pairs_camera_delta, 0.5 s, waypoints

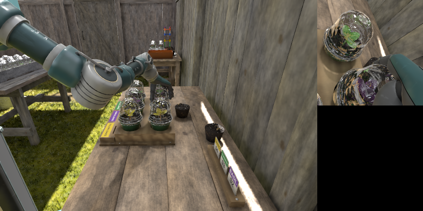R 8 -32 877, 6 92 39, 70 -32 64, 89, tips 15 -7 123, 22 98 125, 4 96 125, -13 91 122, -28 91 108. Base. Camera 470, -1 -90 -43

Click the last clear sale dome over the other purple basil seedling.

position x=+1 y=+5 z=+2 rotation rx=-0.1 ry=+0.1 rz=-0.1 grip=+7 thumb thumb_x=+0 thumb_y=-5 thumb_z=-1 index index_x=+0 index_y=+4 index_z=+0 middle middle_x=+0 middle_y=+6 middle_z=+0 ring ring_x=+0 ring_y=+6 ring_z=+0 little little_x=+0 little_y=+5 little_z=-2 | base forward=+0 left=+0 turn_left=+0.0
